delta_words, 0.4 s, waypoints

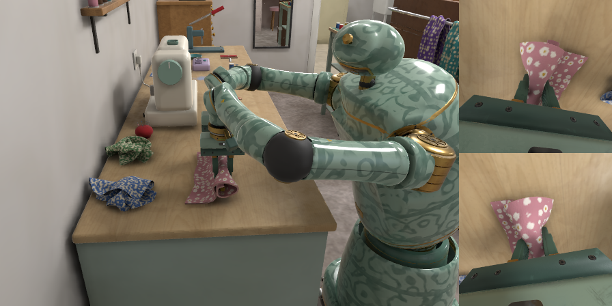R -25 509 1010, 0 100 0, 100 0 5, 25. L -17 509 860, 1 100 0, -100 1 -4, 24. Base. Camera 686, 0 46 89, 100 0 0

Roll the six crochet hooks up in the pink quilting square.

R right 18 up 39 tipaway 0 close 5 L right 18 up 39 near 1 tipaway 0 close 5 B500500500
